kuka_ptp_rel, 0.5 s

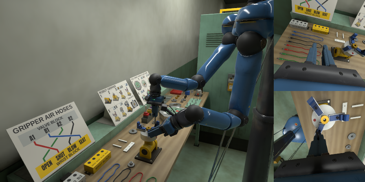R joints -38 39 67 0 -106 139, 530 141 1068, 0 0 -100, 98 -18 0, 4. L joints 45 -2 116 43 -79 130, 493 419 1099, 81 -14 -57, -17 -98 0, 20. Torso joints 832. Base. Camera 347 1181 1542, 26 -92 -29, -96 -27 -3

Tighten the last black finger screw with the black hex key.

R: PTP_REL {A1 0.12, A2 0.20, A3 -0.40, A4 -0.16, A5 0.10, A6 25.45}
R: GRIP(0.0)
